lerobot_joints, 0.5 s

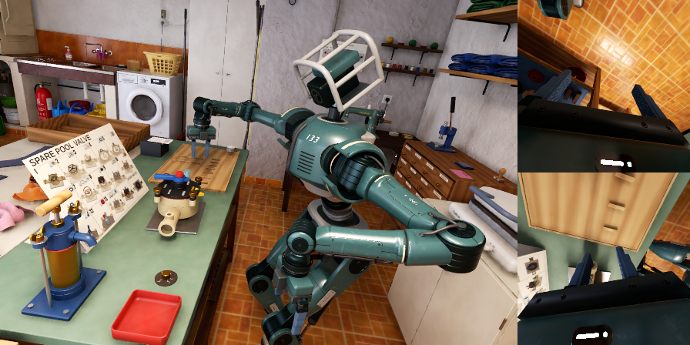R joints 85 69 -75 109 -89 100 122, 419 -339 970, 1 0 -100, -99 -13 -1, 44. L joints 102 100 -117 129 -101 80 -149, 281 403 853, 0 0 -100, 0 100 0, 110. Torso joints 357. Base. Camera 571 916 1437, -29 -88 -38, -96 27 12
{"right_j1.pos": 84.9, "right_j2.pos": 69.4, "right_j3.pos": -75.3, "right_j4.pos": 109.0, "right_j5.pos": -88.5, "right_j6.pos": 99.5, "right_j7.pos": 121.8, "right_grip.pos": 40, "left_j1.pos": 102.4, "left_j2.pos": 99.8, "left_j3.pos": -116.7, "left_j4.pos": 129.3, "left_j5.pos": -100.8, "left_j6.pos": 80.2, "left_j7.pos": -149.1, "left_grip.pos": 100, "t1.pos": 357.2, "forward.pos": 0.0, "left.pos": 0.0, "turn_left.pos": 0.0}

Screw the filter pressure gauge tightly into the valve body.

{"right_j1.pos": 81.6, "right_j2.pos": 90.5, "right_j3.pos": -73.3, "right_j4.pos": 110.2, "right_j5.pos": -87.0, "right_j6.pos": 97.8, "right_j7.pos": 66.5, "right_grip.pos": 44, "left_j1.pos": 102.4, "left_j2.pos": 99.8, "left_j3.pos": -116.7, "left_j4.pos": 129.3, "left_j5.pos": -100.9, "left_j6.pos": 80.2, "left_j7.pos": -149.1, "left_grip.pos": 100, "t1.pos": 357.2, "forward.pos": 0.0, "left.pos": -0.1, "turn_left.pos": 0.0}
